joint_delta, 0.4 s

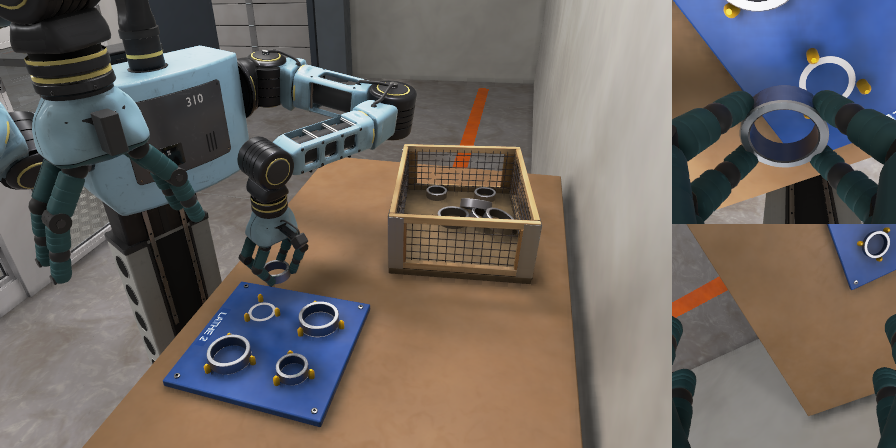R joints 144 36 -126 75 -51 102 119, 492 -256 395, 0 0 -100, 0 100 0, 112, tips 19 -66 131, 19 66 131, -19 66 131, -19 -66 131. L joints 81 26 -90 121 -92 92 1, 307 31 98, -12 3 -99, -7 -100 -2, 32, tips 20 23 130, 19 -25 130, -19 -23 130, -19 24 130. Torso joints 730. Base. Camera 926 -385 633, -63 58 -52, 70 71 -6

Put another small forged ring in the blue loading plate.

R500501500502500499501500t500500500i500500500m500500500r500500500 L465416467437459471511485t498476490i502541477m502540478r502460477 T501 B500500500
